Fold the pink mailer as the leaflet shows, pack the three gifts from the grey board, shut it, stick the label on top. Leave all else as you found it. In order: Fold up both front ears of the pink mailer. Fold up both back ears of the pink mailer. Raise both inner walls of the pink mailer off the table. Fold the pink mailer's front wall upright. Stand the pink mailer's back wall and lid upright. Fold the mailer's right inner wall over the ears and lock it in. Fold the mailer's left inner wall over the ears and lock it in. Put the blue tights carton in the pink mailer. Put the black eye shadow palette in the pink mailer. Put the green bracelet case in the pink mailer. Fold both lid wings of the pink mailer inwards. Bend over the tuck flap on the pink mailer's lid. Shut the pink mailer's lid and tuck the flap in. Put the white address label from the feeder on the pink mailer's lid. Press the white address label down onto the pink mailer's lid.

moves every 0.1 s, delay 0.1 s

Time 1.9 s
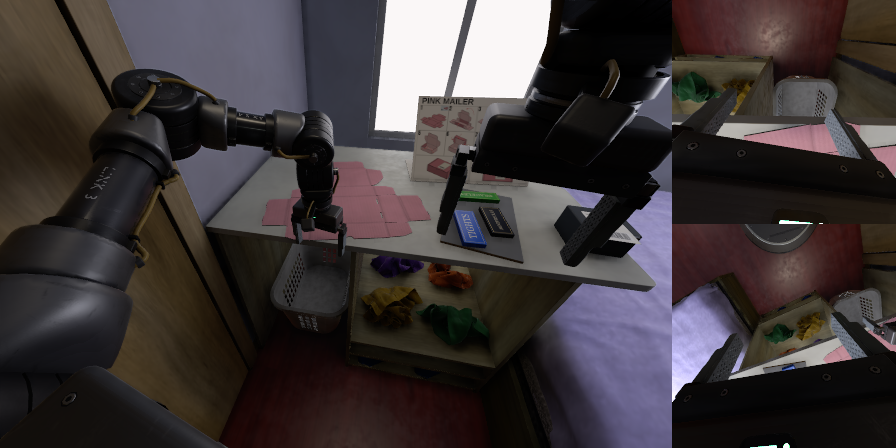C539 R543546300500600500408500540110e576466237 L489616370500600500408500540110e434527350 E523539

hold
R500499500 L500499500
R500496500e500496500 L500496500e500496500
R500491500e500491500 L500491500e500491500
R500487500e500486500 L500487499e500487500
R500483499e500483500 L500483499e500483500
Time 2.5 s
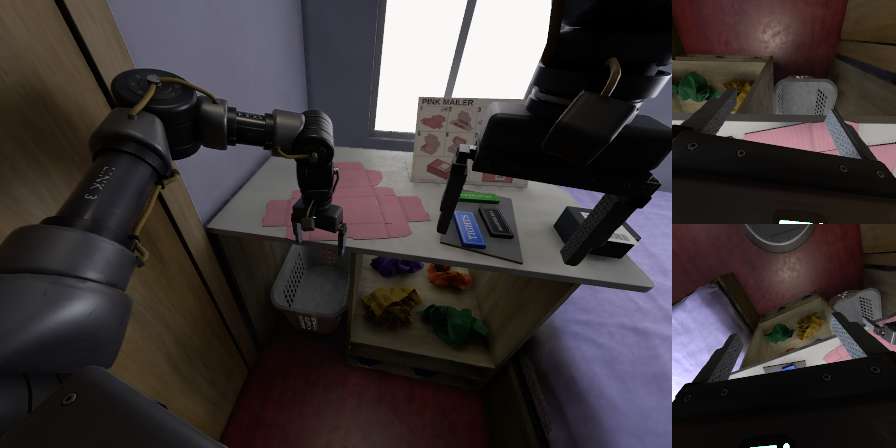C539 R543546300500600500408500540110e576466237 L489616370500600500408500540110e434527350 E523539

R500479499e500480500 L500479500e500480500
R500475500e500478499 L500475500e500476500
R500472500e498477498 L500472500e500475499
R500474500e499477498 L500474500e500476499
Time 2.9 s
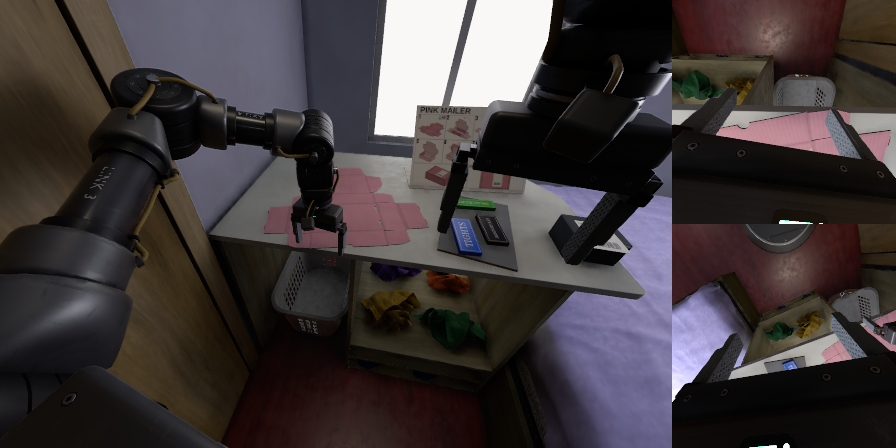C539 R543545300500600500408500540110e576466237 L489615370500600500408500540110e434527350 E523539

R500476499e499477499 L500476500e500477500
R500478500e500477500 L500478500e500477500
R500478500e500477501 L500478500e500478500
R500478500e500477501 L500477500e500478500
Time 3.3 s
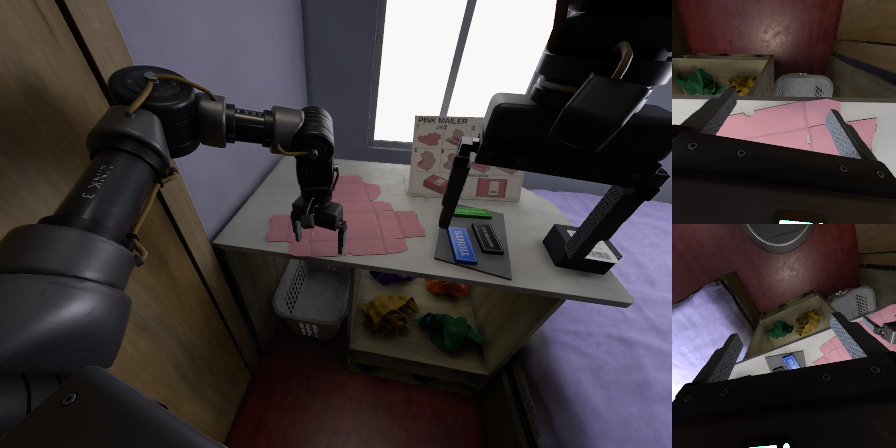C539 R543544300500600500408500540110e575465237 L489614370500600500408500540110e434526350 E523539

R500477500e500477500 L500476500e500477500
R500478500e500478500 L500478499e500477500
R500479499e500478500 L500479499e500478500
R500478499e500478500 L500478500e500478500
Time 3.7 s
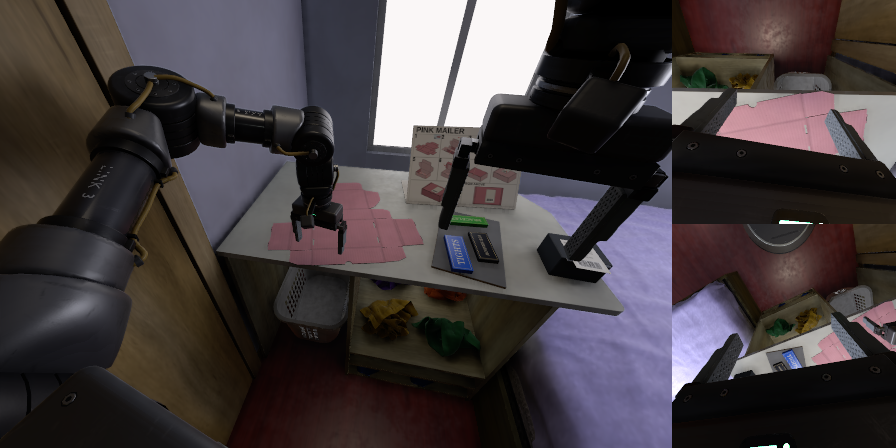C539 R543544300500600500408500540110e575465237 L489614370500600500408500540110e434526349 E523539

R500477500e500478500 L500477500e500478500
R500478500e500478500 L500478500e500478500
R500479500e500478501 L500479500e500478500
R500479500e501478501 L500479500e500478500
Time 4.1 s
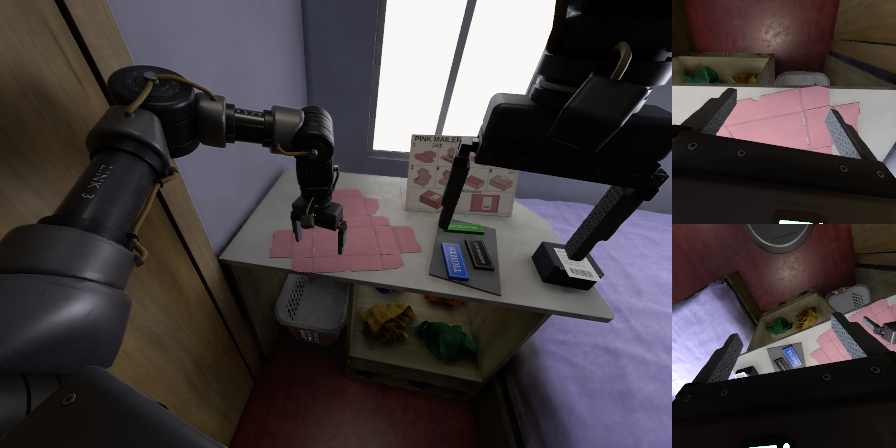C539 R543544300500600500408500540110e575465237 L489614370500600500408500540110e434526349 E523539

R500477500e500478500 L500477500e500478500
R500477500e500477500 L500477500e500478500
R500476500e500477500 L500476500e500477500
R500478499e500478500 L500478499e500478500
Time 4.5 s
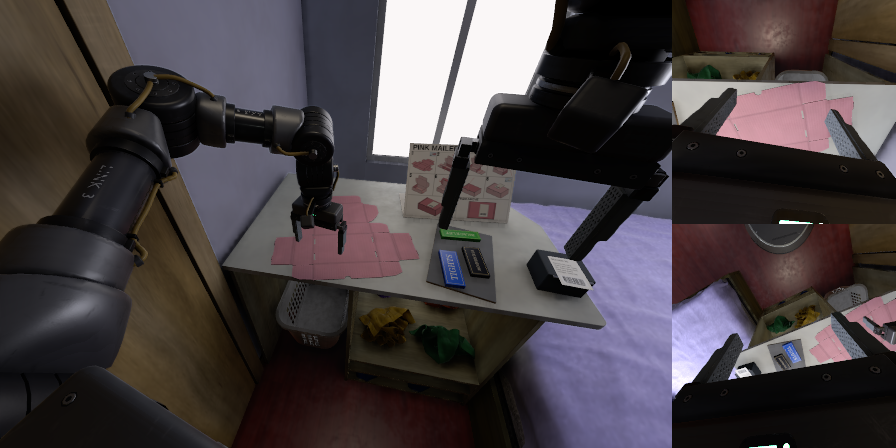C539 R543544300500600500408500540110e575465237 L489614370500600500408500540110e434526349 E523539

R500477499e500478499 L500477500e500477500
R500479500e500478500 L500479500e500479500
R500479500e500478501 L500478500e500478500
R500479500e500478501 L500479499e500478500
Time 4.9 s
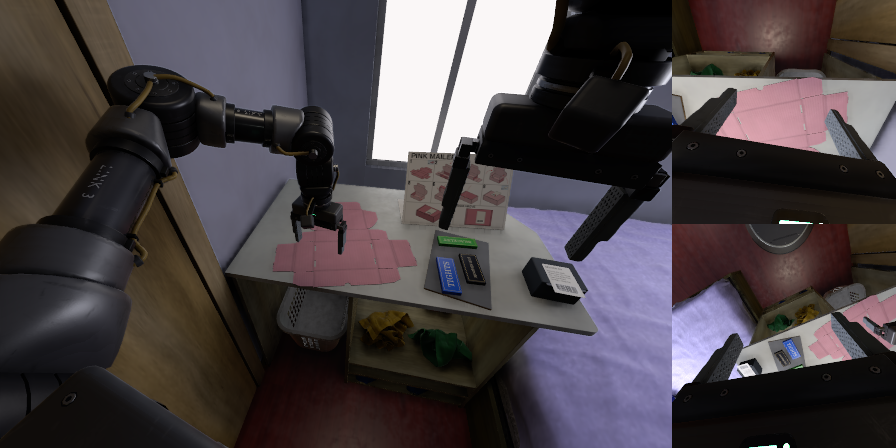C539 R543544300500600500408500540110e575465237 L489614370500600500408500540110e434526349 E523539

R500477500e500478500 L500477500e500477500
R500478500e500478500 L500478500e500478500
R500477499e500478500 L500477500e500478500
R500479499e500478500 L500478500e500479500
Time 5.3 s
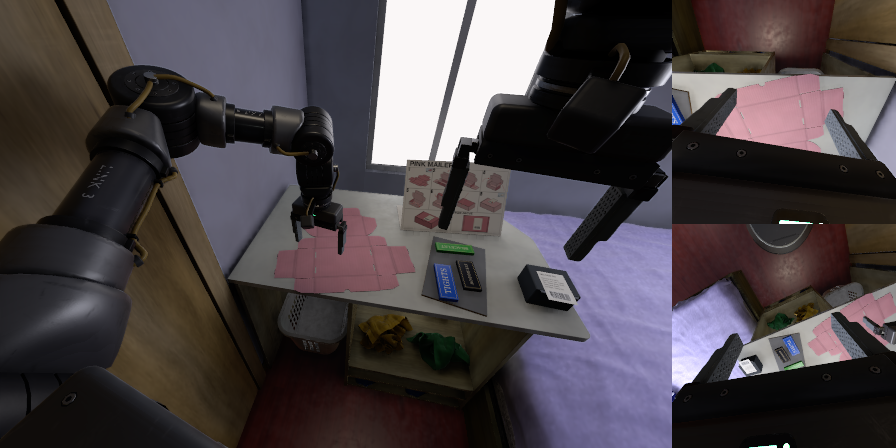C539 R543544300500600500408500540110e575465237 L489614370500600500408500540110e434526349 E523539

R500478500e500478500 L500478500e500479500
R500478500e500478500 L500479500e500478500
R500479500e501478501 L501480500e501479500
R500484500e502479503 L500483499e501481501
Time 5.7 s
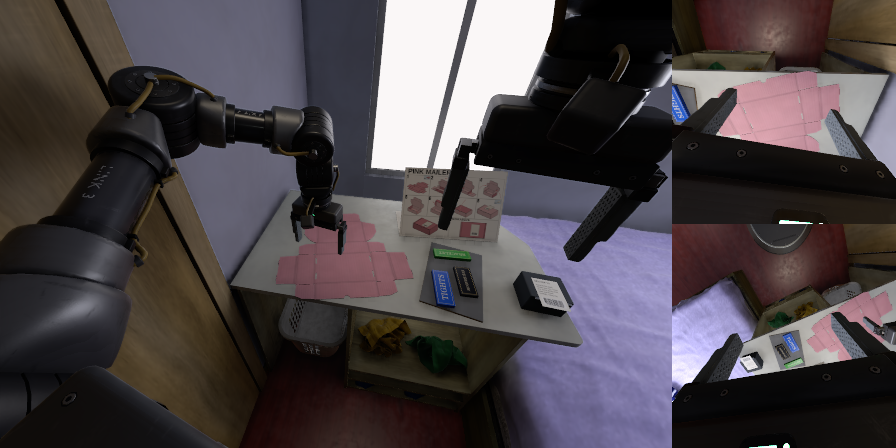C539 R543544300500600500408500540110e575465237 L489614370500600500408500540110e434526349 E523539

R500488500e502483503 L500487499e500485501
R500493500e501490501 L500492500
R500496500
hold
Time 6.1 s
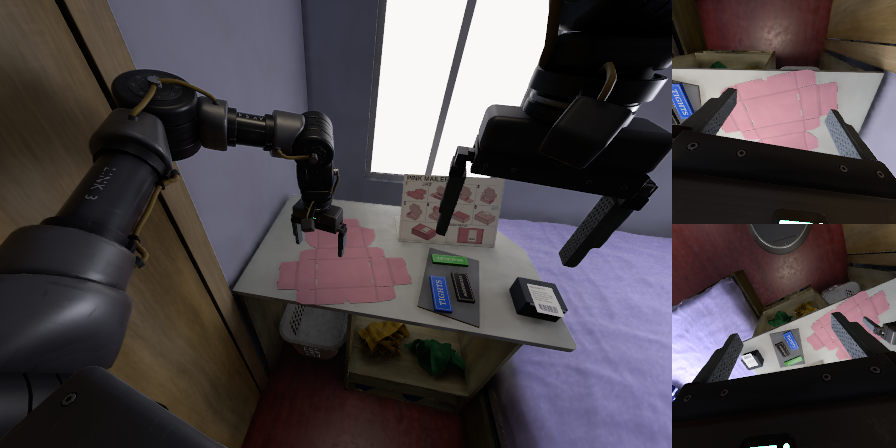C539 R543547300500600500408500540110e576466238 L489616370500600500408500540110e434527350 E523539

hold
hold
E497501
E479509
E451521
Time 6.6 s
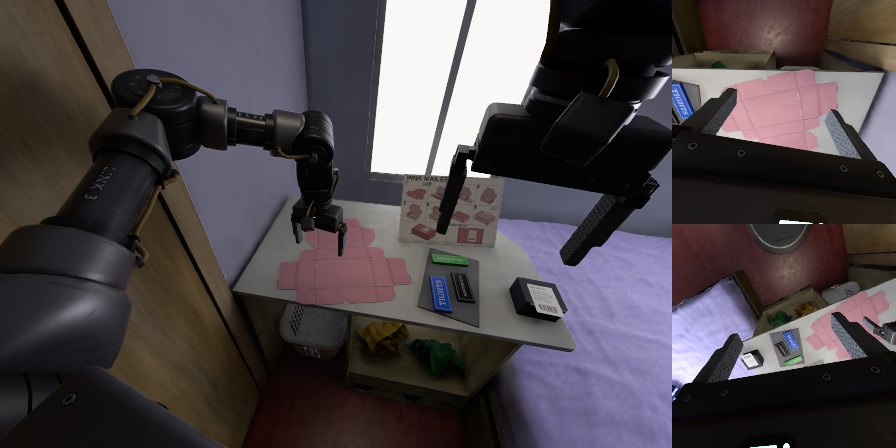C539 R543546300500600500408500540110e576466238 L489616370500600500408500540110e434527350 E523539

E425532
E416536
E430530
hold
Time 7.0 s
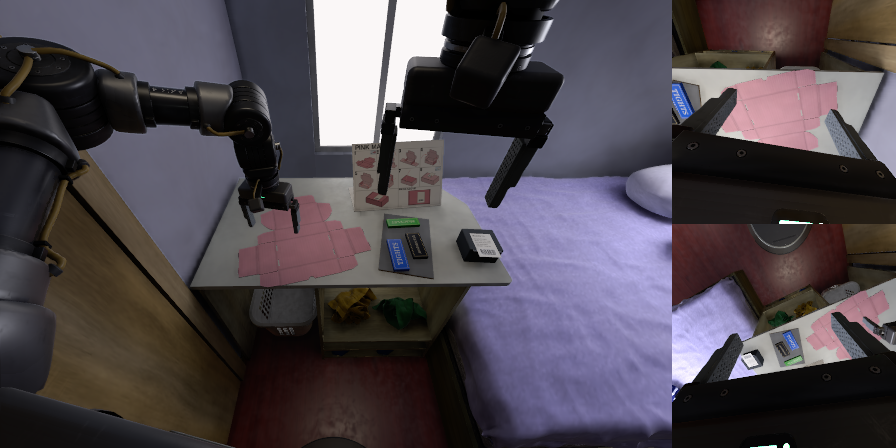C545 R524544310500600500401500515110e571463258 L454613364500600500401500516110e406525331 E508545

hold
hold
hold
hold
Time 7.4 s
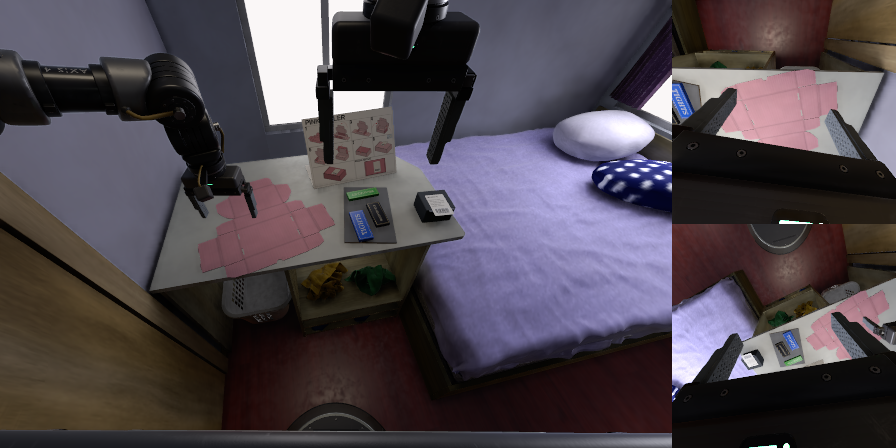C548 R512543314500600500400500501110e566462269 L434612357500600500400500501110e392524317 E500549

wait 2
L501500500
L503503500501502499500
L508508502502505498500
L515514504503508497500
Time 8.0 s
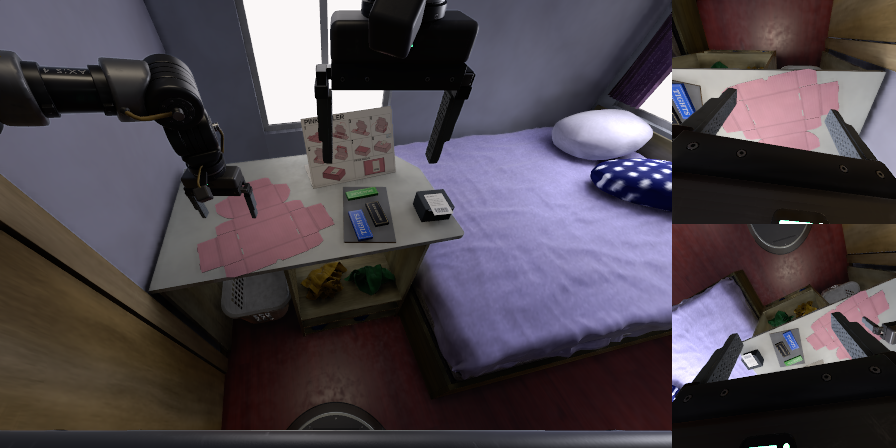C548 R512542314500600500400500501110e566462269 L435613357501600501400501503110e392524317 E500549

L523520506505512495500e501519506
L531525506507515493500e499528507
L537529506509518491500e499533507
L544531506511519489500e499536506
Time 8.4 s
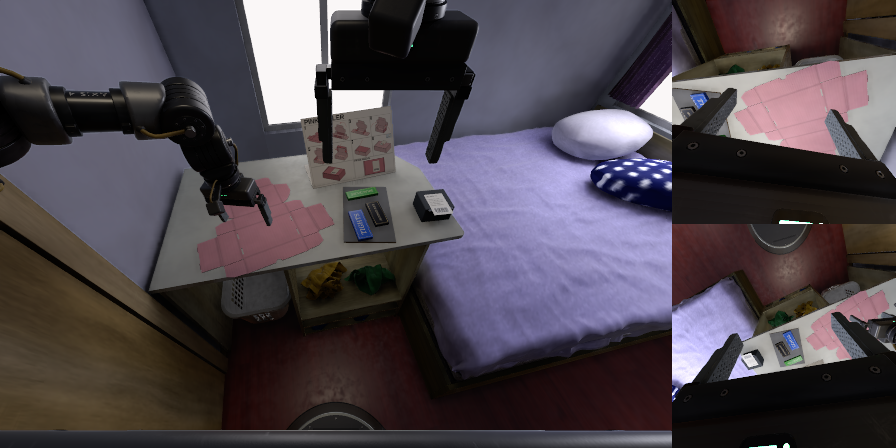C548 R512543314500600500400500501110e566462269 L445621359509599507402507520110e392531319 E500549

L551532505513520488500e501542506
L555531503515519487500e499548504
L559528502518518486500e500552501
L559524500520516485500e498555497
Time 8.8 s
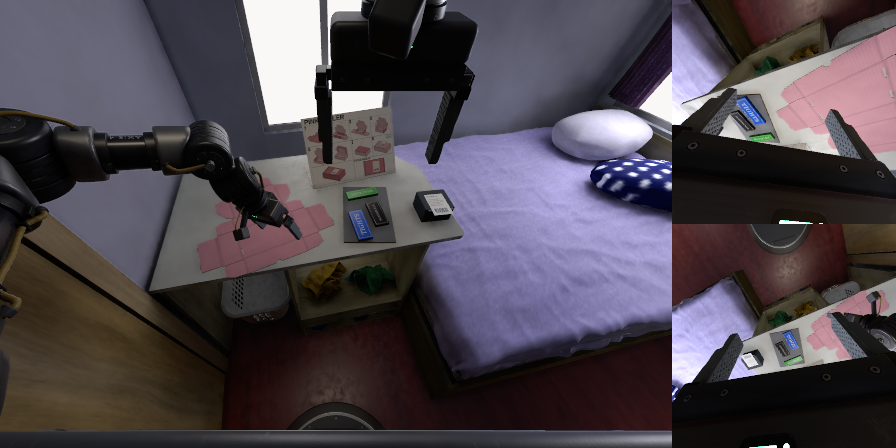C548 R512543314500600500400500501110e566462269 L465634361528594519413516547110e393547322 E500549

L557518500521512485500e497558493
L550513499521507486500e498561489
L542508500521502488500e498562484
L532506500521498490500e498563479
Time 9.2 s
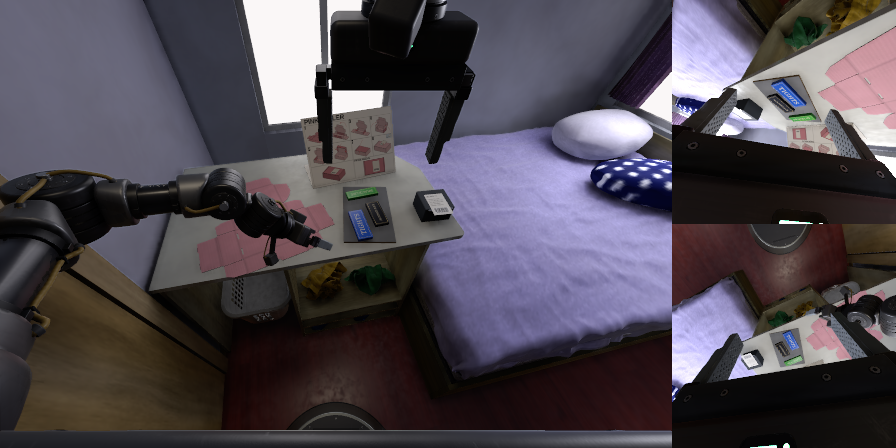C548 R512542314500600500400500501110e566462269 L486641361548579538424516564110e393569320 E500549

L520505500519493493500e498562474
L506506499516489496500e498560470
L493508498513485499500e498557465
L481512496509483503500e498552463
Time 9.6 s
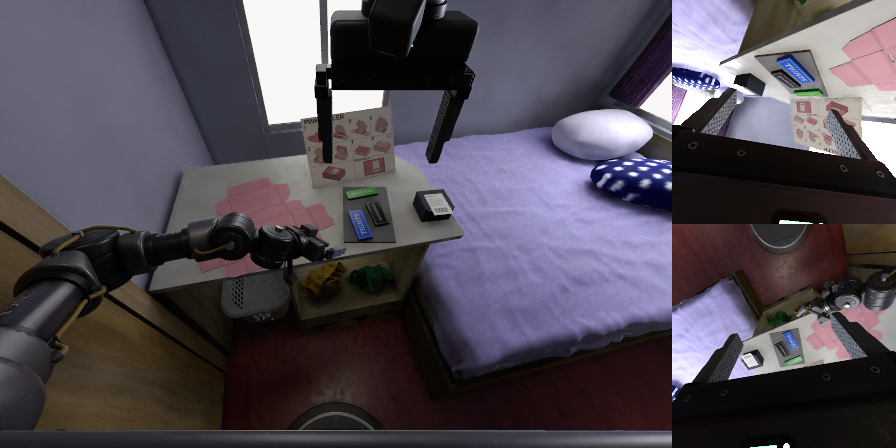C548 R512542314500600500400500501110e566462269 L493643361549564560419507558110e393592311 E500549

L472516492505481505500e499548461
L465520487500481507500e499543460
L460524482496482509500e499538460
L459525478494483510500e499532461
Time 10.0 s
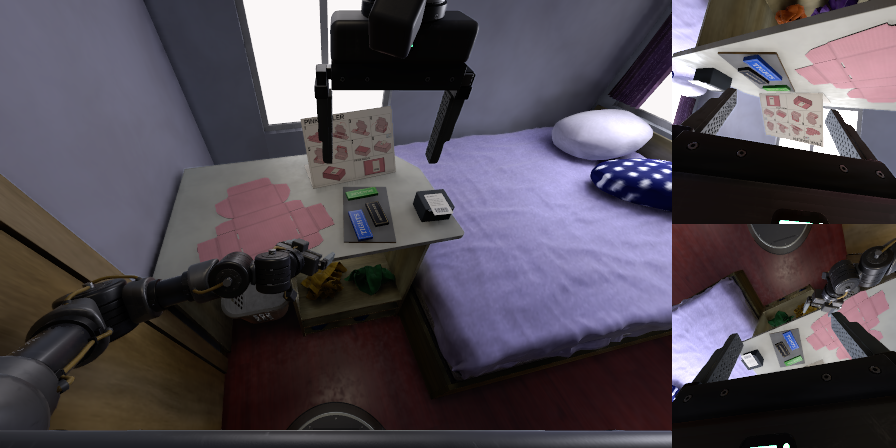C548 R512542314500600500400500501110e566462269 L481650357528564572407498537110e392611296 E500549

L460526475492485510500e500527464
L462525472490486509500
L466522472489488508500
L472519474490491507500
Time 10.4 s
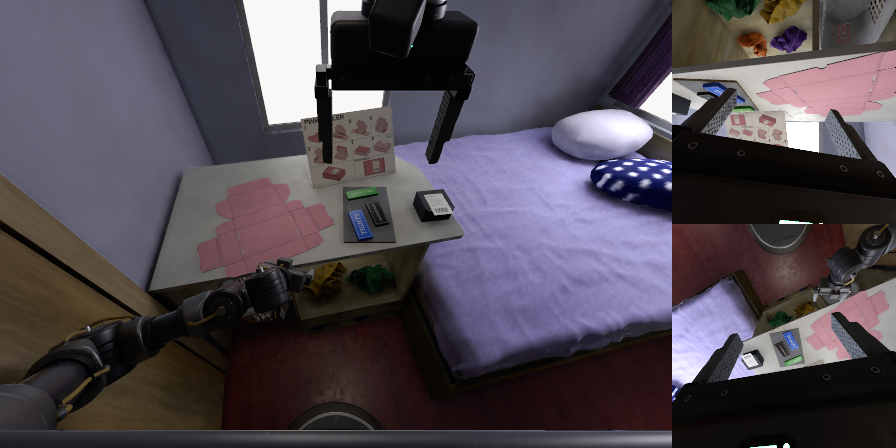C548 R512542314500600500400500501110e566462269 L466660347505574567402489519110e392623281 E500549

L478516477491493506500e500509482
L483511483493495505500e498504490
L489507488495497503500e499502494
L495504494e499501497
